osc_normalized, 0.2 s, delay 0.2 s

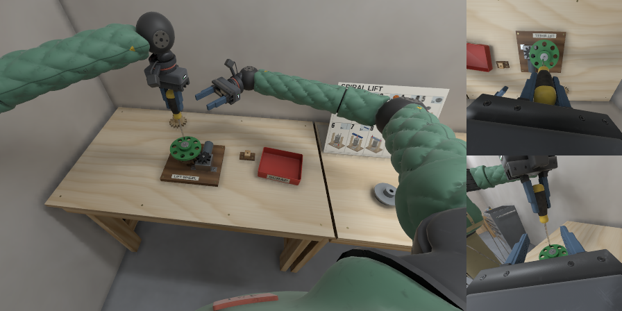R 760 -124 283, -35 93 -6, 94 35 0, 62. L 723 -23 315, 0 -1 -100, 60 80 0, 29. Base. Head -18 49. Camera 140 -27 720, 61 -20 -76, -31 -95 0

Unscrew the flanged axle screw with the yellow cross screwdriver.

[-0.028, -0.019, -0.022, -0.080, -0.029, 0.050, 0.23, -0.002, 0.002, -0.023, 0.000, 0.000, 0.000, 0.99, 0.000, 0.000, 0.000, 0.000, 0.000]
